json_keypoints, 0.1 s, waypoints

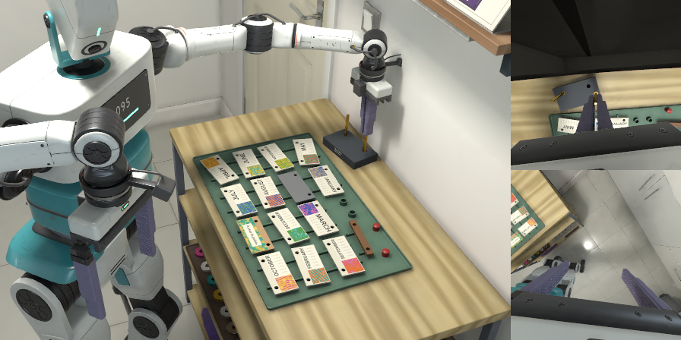R 372 -347 405, 0 0 -100, 0 -100 0, 128. L 496 611 120, 3 1 -100, 75 -66 1, 7. Base. Camera 837 -898 1149, -32 72 -61, 91 41 0
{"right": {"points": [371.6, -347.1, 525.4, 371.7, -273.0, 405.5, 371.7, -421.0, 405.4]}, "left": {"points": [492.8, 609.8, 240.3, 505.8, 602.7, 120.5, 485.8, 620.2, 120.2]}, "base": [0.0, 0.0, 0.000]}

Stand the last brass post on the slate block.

{"right": {"points": [371.8, -347.4, 525.8, 371.8, -273.4, 405.8, 371.8, -421.4, 405.8]}, "left": {"points": [488.9, 636.1, 230.7, 499.9, 632.8, 110.8, 483.7, 645.3, 110.7]}, "base": [0.0, -0.3, 0.000]}
